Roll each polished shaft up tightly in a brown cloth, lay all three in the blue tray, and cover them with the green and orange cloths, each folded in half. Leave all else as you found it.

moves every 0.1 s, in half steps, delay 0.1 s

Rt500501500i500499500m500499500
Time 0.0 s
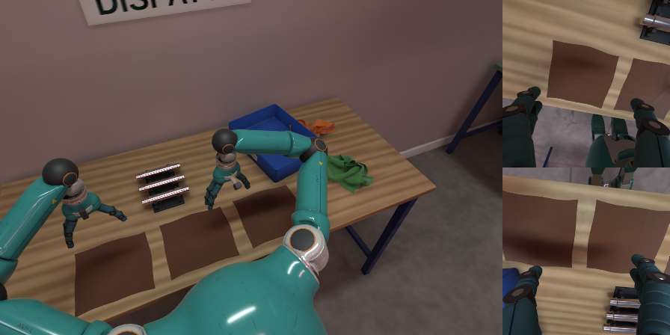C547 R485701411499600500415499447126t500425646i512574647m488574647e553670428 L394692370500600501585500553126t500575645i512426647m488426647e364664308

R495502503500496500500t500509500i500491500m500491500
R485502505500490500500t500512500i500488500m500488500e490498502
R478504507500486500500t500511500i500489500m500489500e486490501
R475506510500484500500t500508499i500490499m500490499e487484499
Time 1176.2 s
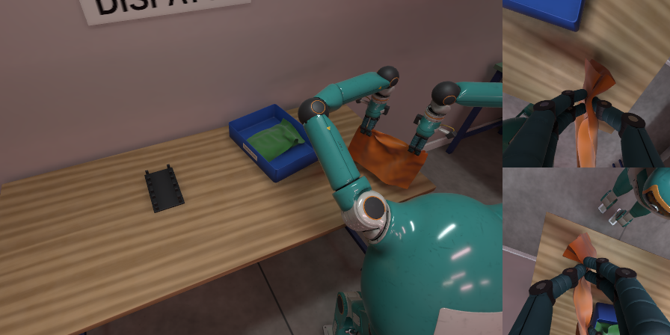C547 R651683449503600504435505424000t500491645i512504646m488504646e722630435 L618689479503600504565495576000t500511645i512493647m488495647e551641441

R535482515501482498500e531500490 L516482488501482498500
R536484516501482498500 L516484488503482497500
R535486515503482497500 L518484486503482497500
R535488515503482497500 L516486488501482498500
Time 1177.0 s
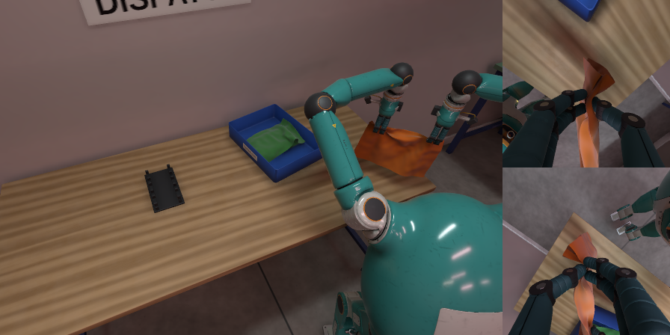C547 R665676456504600508459509409000t500491645i512504646m488504646e734633432 L625683474504600508542491590000t500511645i512493646m488495647e555635439

R525490514503484500500 L516488490501484498500
R522490514503484500500 L516490490500484500500
R521488513501484498500 L515490489502484501500
R521490513501484498500e514500491 L515490489503484500500
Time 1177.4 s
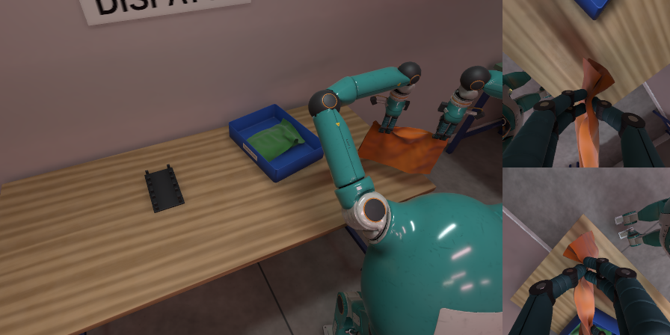C547 R670674459503599510470510405000t500491645i512504646m488504646e737634431 L629681472502599510530490595000t500511645i512493646m488495647e558633439

R521492513503484500500 L514490491501484498500
R521490513503486500500 L515490492501484498500
R518490513501486498500 L516490490503486500500
R518492513500486500500 L516492490502486501500
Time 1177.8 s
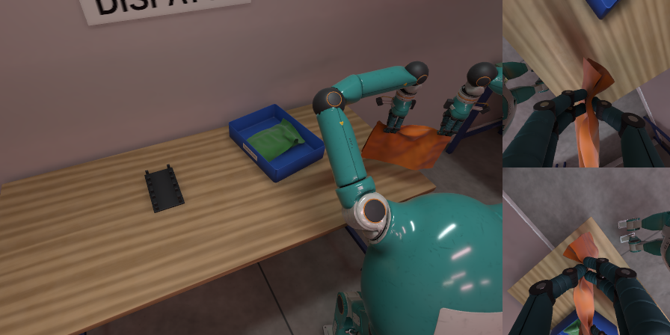C547 R674672461502599512479512403000t500491645i512504646m488504646e740634430 L631679471502599512520488597000t500511645i512493646m488495647e560631438

R516494512502486501500 L515494492500486500500
R518494510503486500500 L514492493501486498500
R515494510501486498500 L514492491503488500500
R515494510501488498500 L514494491502488501500
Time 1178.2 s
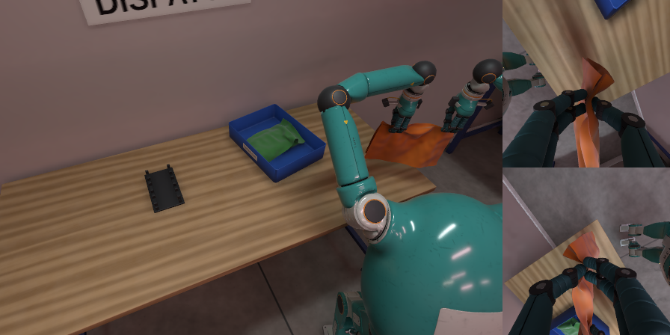C547 R678671464501599513491513401000t500491645i512504646m488504646e743636429 L635677468501599513509487599000t500511645i512493646m488495647e564628437

R512494511501490498500 L512496492500488500500
R512494511502490501500 L511496494501490498500
R511496509502490501500 L512496492501490498500
R510496506501490498500 L512496492500490500500
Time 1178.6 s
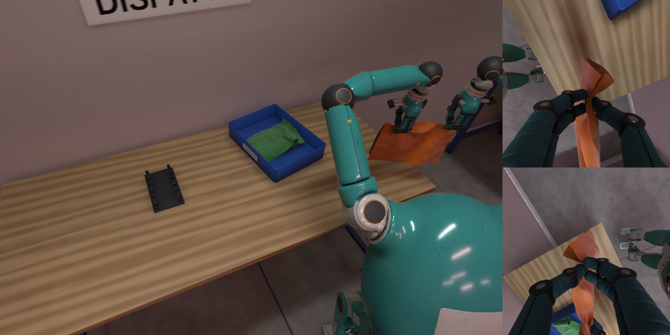C547 R681670466500599514498514401000t500491645i512504646m488504646e744637429 L637676467500599514502486599000t500511645i512493646m488495647e565627437

R509496508501490498500 L511496494500492500500
R509498508500492500500 L510498495502492501500
R509498508500492500500 L508498497502492501500
R508498507500494500500 L508496497501494498500
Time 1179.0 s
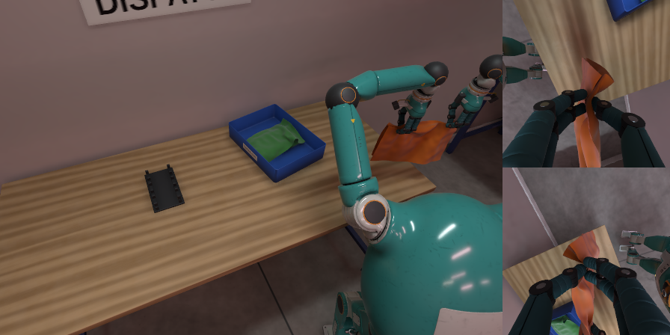C547 R683669468499599514505514401000t500491645i512504646m488504646e745638429 L639676466499599514495486599000t500511645i512493646m488495647e568626437

R506498505502494501500 L507496495501494498500
R505498504 L505498497500494500500
R502500501501496498500 L504500498
R500500500
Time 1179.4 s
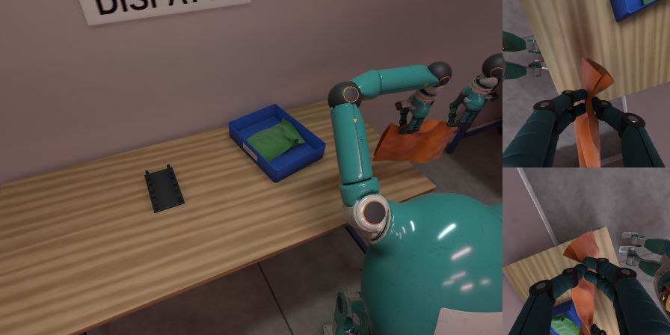C547 R684668469498599515508515402000t500491645i512504646m488504646e746639428 L641675465498599515491485598000t500511645i512493646m488495647e570625436

R500500500500500500500
hold
R500500500
hold
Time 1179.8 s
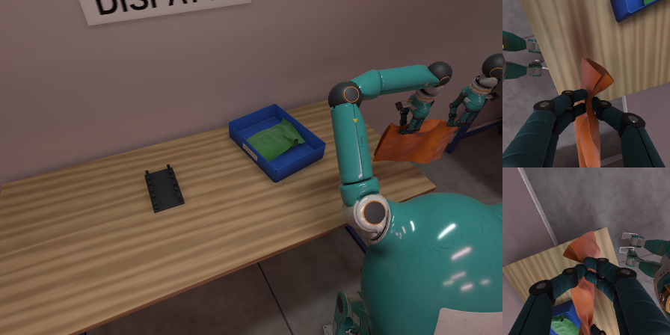C547 R684669469498599515509515402000t500491645i512504646m488504646e746639428 L641675465498599515491485598000t500511645i512493646m488495647e570625436

hold
hold
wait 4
B500501501
B501504506
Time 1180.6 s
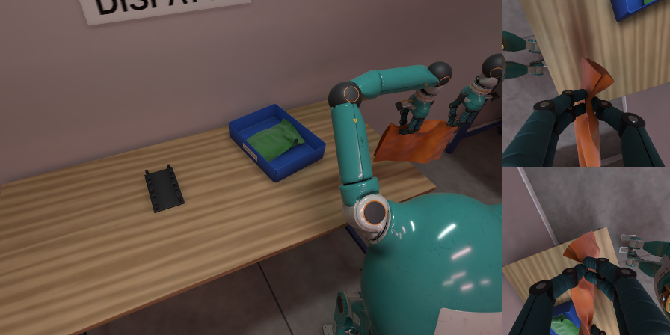C547 R684669469498599515509515402000t500491645i512504646m488504646e746639428 L641675465498599515491485598000t500511645i512493646m488495647e570625436

B503509517
B506516529
B508522540
B509527549
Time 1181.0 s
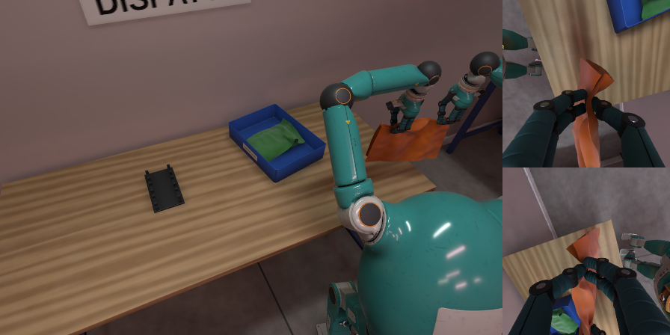C547 R669669474497599515517515403000t500491645i512504646m488504646e734639439 L627675467497599514483485597000t500511645i512493646m488495647e558625433

B509531557
B510534561
B510536564
B510535563
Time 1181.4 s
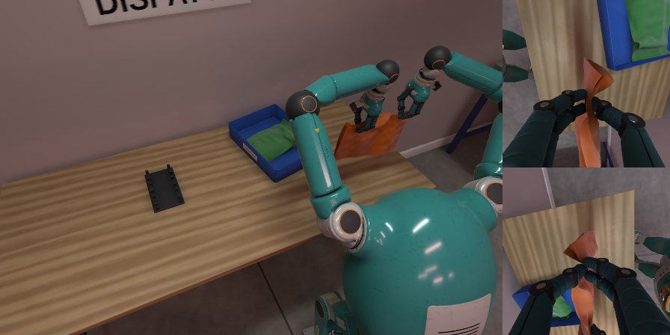C547 R633669481495599514534515407000t500491645i512504646m488504646e703639458 L592675466495599514466485593000t500511645i512493646m488495647e531625420

B510534562
B510531558
B509527551
L501500498 B507522541
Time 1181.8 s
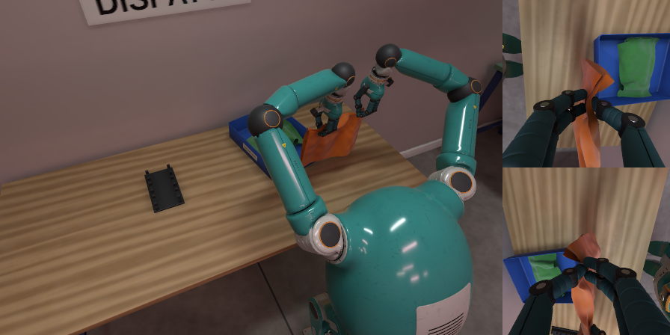C547 R597669482493599513550515415000t500491645i512504646m488504646e671639471 L560675460493599513450485585000t500511645i512493647m488495647e508625404

B505517531
B504511520
B502504509
hold
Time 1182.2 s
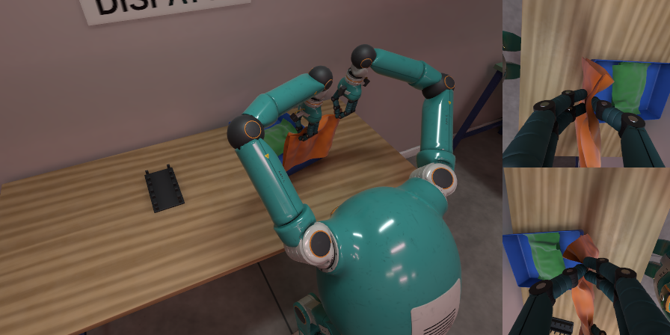C547 R583668480492599513555515418000t500491645i512504646m488504646e658639475 L548675456492599512444485582000t500511645i512493647m488495647e500625397

hold
hold
hold
hold
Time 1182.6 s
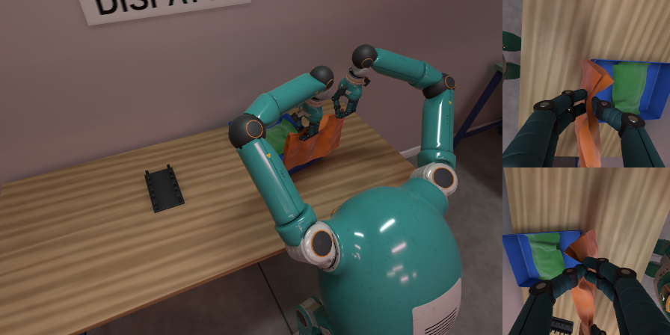C547 R585669481491599513555515418000t500491645i512504646m488504646e659639475 L549675456492599512444485582000t500511645i512493647m488495647e500625397

hold
hold
hold
hold
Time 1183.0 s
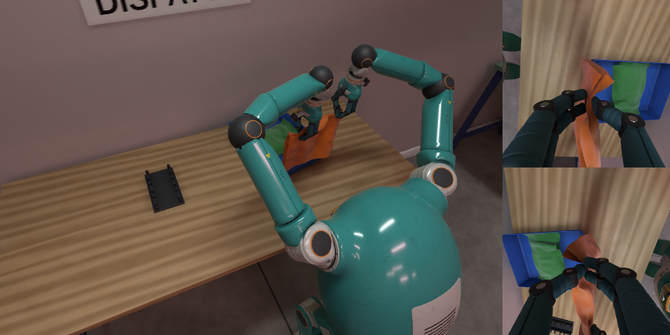C547 R584669481491599512555515418000t500491645i512504646m488504646e659639475 L549675456492599512444485582000t500511645i512493647m488495647e500625397

hold
hold
hold
hold
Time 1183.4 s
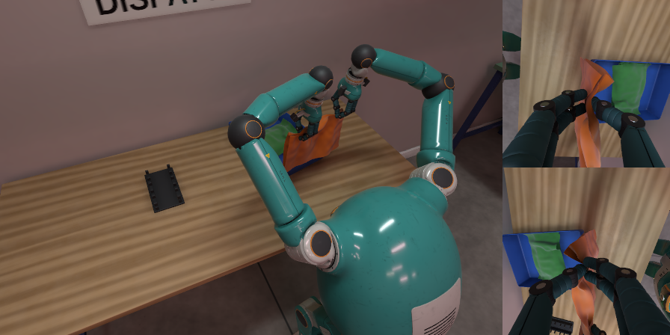C547 R584669481491599512555515418000t500491645i512504646m488504646e659639475 L549675456492599512444485582000t500511645i512493647m488495647e500625397

hold
hold
R499500502 L499500502
R497500503 L497500503
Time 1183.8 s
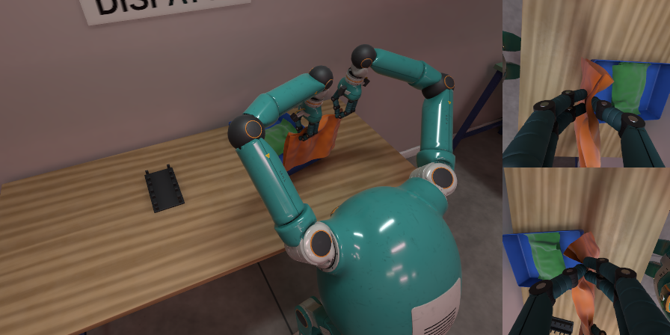C547 R584669481491599513555515418000t500491645i512504646m488504646e658639475 L549675456492599512444485582000t500511645i512493647m488495647e500625397

R493500508 L495500509
R491500511 L494500513
R488500514 L491500516
R484500515 L490502518
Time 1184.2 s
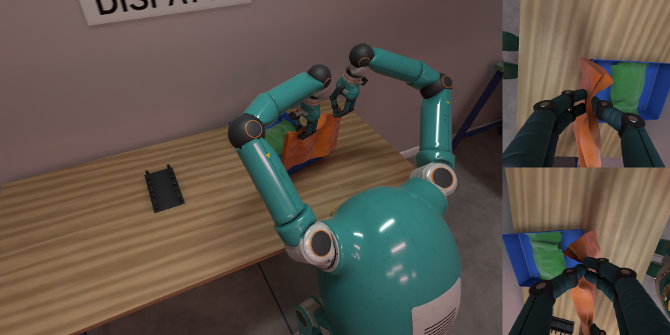C547 R582669483491599512555515418000t500491645i512504646m488504646e656639475 L547675459492599512444485582000t500511645i512493647m488495647e500626398

R481502518 L487502521
R480502520 L486500522
R480502523 L485500526
R477502523 L485502529
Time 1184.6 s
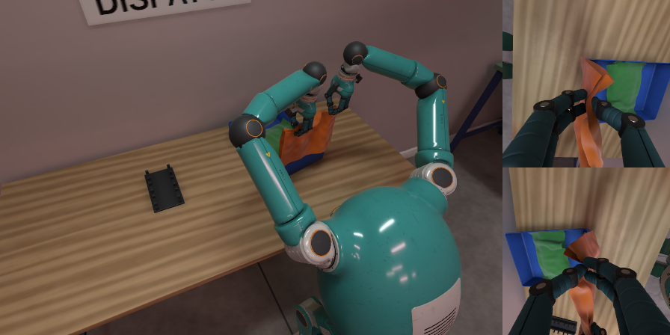C547 R578669487492599512555515418000t500491645i512504646m488504646e652639476 L544675464492599512444486582000t500511645i512493647m488495647e501627400

R476502524 L484504531
R475502526 L482502529
R475502526 L482502529
R475504526e473498500 L482504532
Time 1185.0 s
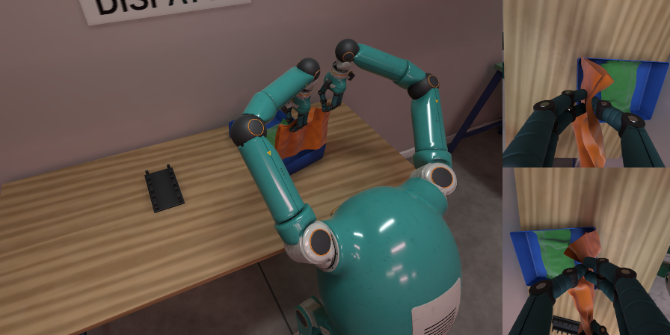C547 R573669492492599512555515418000t500491645i512504646m488504646e648640477 L541676470492599512444486582000t500511645i512493647m488495647e502629402

R473504527e472496499 L482504532503500500500
R473502527 L482504532
R475504526 L482504532
R475506526 L485506532
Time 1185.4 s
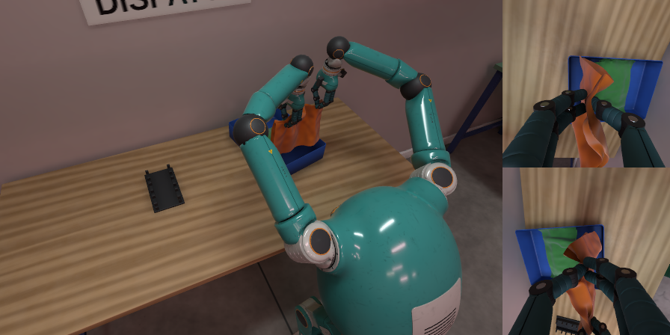C547 R567670498492599512555515418000t500491645i512504646m488504646e640640477 L537677477492599513444485582000t500511645i512493647m488495647e503632407

R476506527 L486504531
R479506524 L486506531
R479508521 L488508529
R480508520 L487508526
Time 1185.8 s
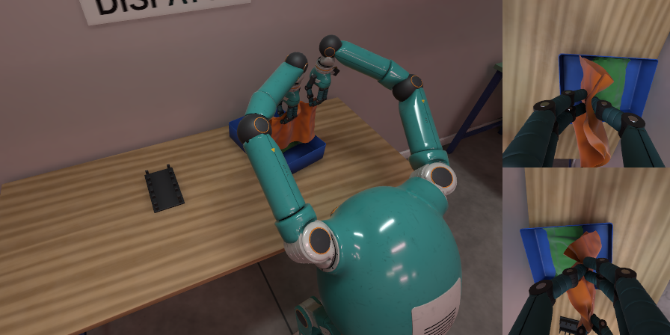C547 R562672503492599512555515418000t500491645i512504646m488504646e634642478 L534678484492599513444485582000t500511645i512493647m488495647e506634410

R483506520503500500500 L490506523
R484504515 L491506519
R488504514 L494504516
R491504511 L495504514
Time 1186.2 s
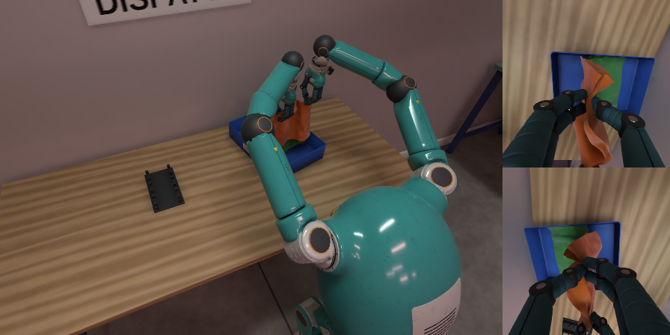C547 R559673507492599513555515418000t500491645i512504646m488504646e629643477 L532679489492599513444485582000t500511645i512493647m488495647e508636413

R493502508 L496502510
R495502503 L498502506
hold
hold
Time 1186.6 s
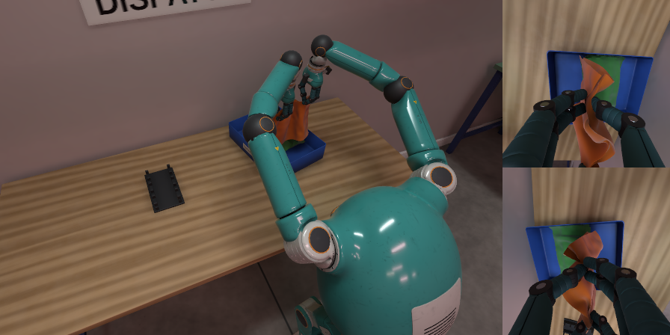C547 R558673508492599513555515418000t500491645i512504646m488504646e628643477 L531680490492599513444485582000t500511645i512493647m488495647e509637414

hold
hold
hold
L500498500
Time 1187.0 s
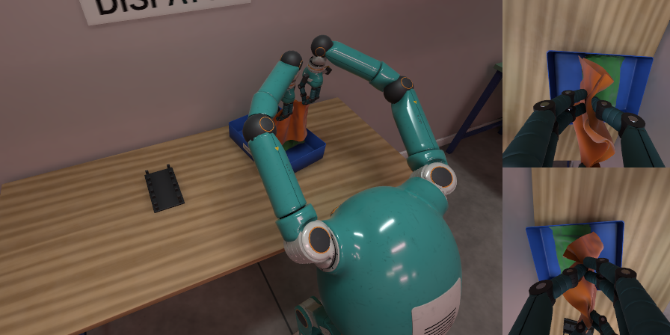C547 R558673508492599513555515418000t500491645i512504646m488504646e628643477 L531680490492599513444485582000t500511645i512493647m488495647e509637414

L502498501
hold
hold
hold
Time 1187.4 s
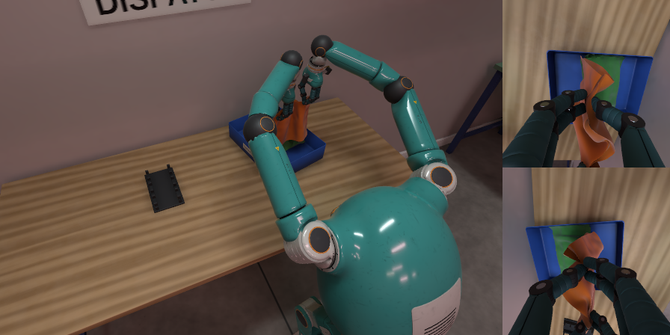C547 R558673508492599513555516418000t500491645i512504646m488504646e628643477 L531679490492599513444485582000t500511645i512493647m488495647e509637414

hold
hold
hold
hold
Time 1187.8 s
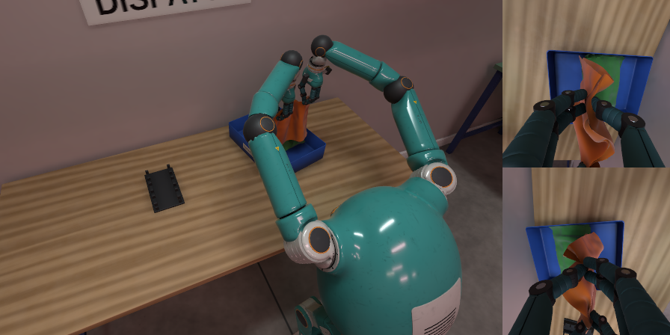C547 R558673508492599513555516418000t500491645i512504646m488504646e628643477 L531679490492599513444485582000t500511645i512493647m488495647e509637414

hold
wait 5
R502500501
R503500503 L503500503
R506502505 L506502502
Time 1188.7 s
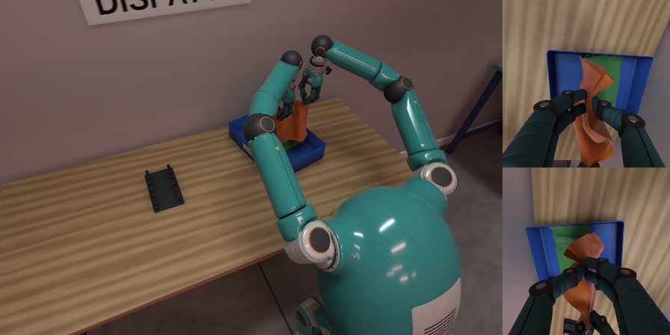C547 R558673508492599513555516418000t500491645i512504646m488504646e628643477 L532679490492599513444485582000t500511645i512493647m488495647e510637414

R507502504 L507502504
R507504504 L507502504
R507504504 L507504504
R505506504 L505506504
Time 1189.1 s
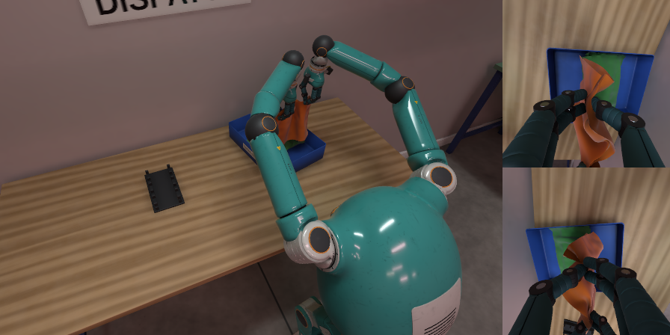C547 R559674509492599513555516418000t500491645i512504646m488504646e630644478 L533680491492599513444485582000t500511645i512493647m488495647e511637415

R503508503 L503508503
R502512501498500499500 L500512500
R501514498 L500514500
R501516498e507500501 L498516499
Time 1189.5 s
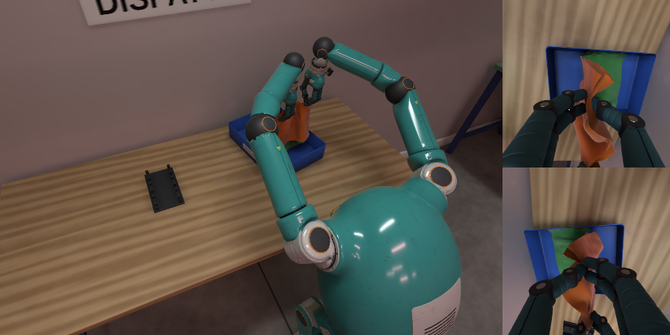C547 R560677509492599512555515418000t500491645i512504646m488504646e630645479 L534682491492599513444485582000t500511645i512493647m488495647e510638416

R501518498 L498518499
R501518498 L500520500
R502518501 L500518500
R504518501 L500518497
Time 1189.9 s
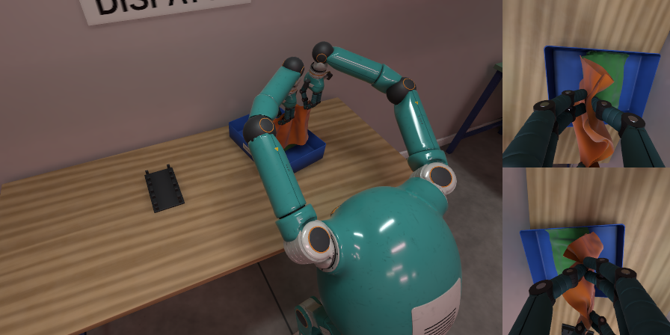C547 R560680509492599513555515418000t500491645i512504646m488504646e632645479 L534686491492599513444485582000t500511645i512493647m488495647e509639416

R504518501 L497518495
R504516501 L495516493
R507516501 L495516493
R507516501 L492516493
